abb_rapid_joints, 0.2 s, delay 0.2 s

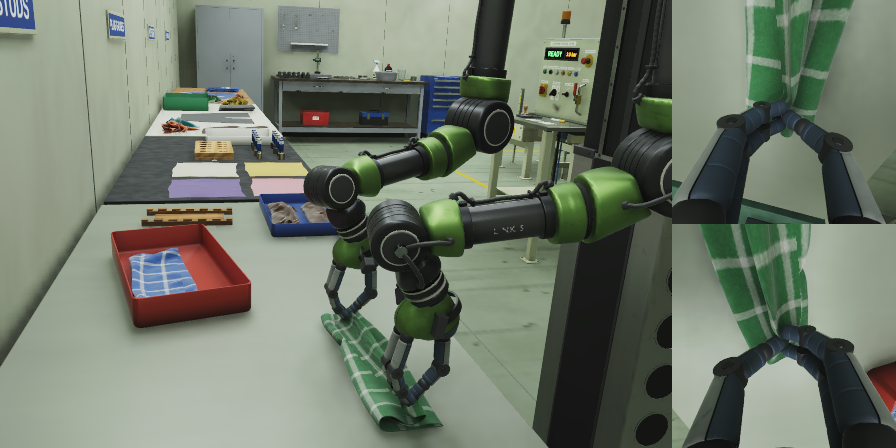R joints -19 -5 85 9 -111 16, 363 -116 860, 14 1 -99, 99 5 14, 0, tips 0 -7 144, 12 5 145, -12 3 146. L joints -12 -10 91 8 -111 16, 338 156 860, 15 1 -99, -99 -5 -15, 0, tips 0 7 146, 12 -5 146, -12 -4 147. Torso joints 820. Base. Camera 618 836 1316, -22 -93 -29, -97 22 4
T_ROB_R: MoveAbsJ [-18.6,-4.8,85.3,8.6,-111.0,16.3], vmax, fine, tool0;
T_ROB_R: g_MoveTo 0.0;
T_ROB_R: Set_thumb [0.0,-6.8,144.5];
T_ROB_R: Set_index [11.5,5.3,144.8];
T_ROB_R: Set_middle [-11.5,3.0,145.9];
T_ROB_L: MoveAbsJ [-12.1,-10.4,90.8,8.4,-110.8,16.2], vmax, fine, tool0;
T_ROB_L: g_MoveTo 0.0;
T_ROB_L: Set_thumb [0.0,6.7,145.8];
T_ROB_L: Set_index [11.5,-4.9,146.1];
T_ROB_L: Set_middle [-11.5,-4.5,146.6];
Set_torso [819.9];
Set_base [0.0,0.0,0.0];

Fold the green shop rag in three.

T_ROB_R: MoveAbsJ [-18.4,-4.5,84.3,8.6,-111.2,16.1], vmax, fine, tool0;
T_ROB_R: Set_thumb [0.0,13.6,133.3];
T_ROB_R: Set_index [11.5,-7.3,138.6];
T_ROB_R: Set_middle [-11.5,-12.4,137.8];
T_ROB_L: MoveAbsJ [-12.0,-9.8,89.3,8.4,-111.2,16.0], vmax, fine, tool0;
T_ROB_L: g_MoveTo 0.5;
T_ROB_L: Set_thumb [0.0,-17.0,132.1];
T_ROB_L: Set_index [11.5,11.9,137.5];
T_ROB_L: Set_middle [-11.5,12.9,137.5];
Set_base [0.0,-0.1,0.0];
